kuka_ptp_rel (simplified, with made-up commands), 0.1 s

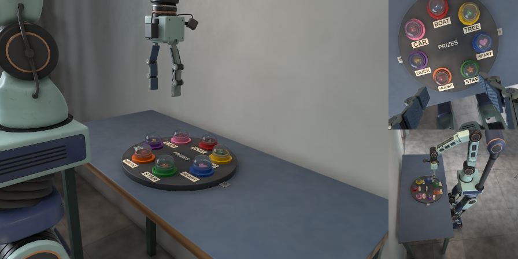R joints 10 0 6 128 0 52 -2, 360 -20 245, 0 0 -100, -2 -100 0, 90. Torso joints 416. Base. Camera -154 -673 412, 66 68 -33, 73 -69 4

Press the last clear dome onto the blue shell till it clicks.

END
